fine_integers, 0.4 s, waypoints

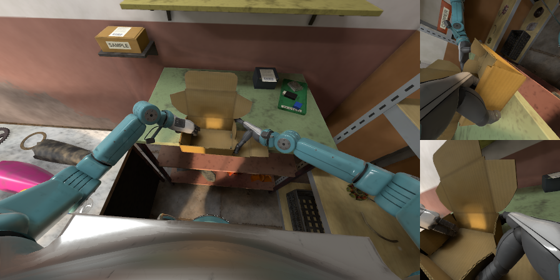R 490 -59 834, -14 82 -55, 99 13 -6, 96, tips 15 -36 106, 21 130 107, 4 131 108. L 508 129 820, 38 1 -93, -2 100 0, 26, tips 14 -26 124, 21 -68 125, 4 -68 125. Base. Head 4 57. Camera 141 5 1340, 54 4 -84, 7 -100 0
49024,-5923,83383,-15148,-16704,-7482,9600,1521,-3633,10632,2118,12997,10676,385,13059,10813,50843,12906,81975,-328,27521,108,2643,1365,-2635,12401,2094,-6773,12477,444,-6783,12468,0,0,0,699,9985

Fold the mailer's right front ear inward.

49088,-5931,83385,-15171,-16690,-7475,9600,1688,-3563,10671,2161,13002,10681,385,12990,10852,51214,12870,81437,-185,24552,161,2052,1337,-3011,12324,2087,-6580,12473,435,-6652,12448,8,-11,-1,697,9985
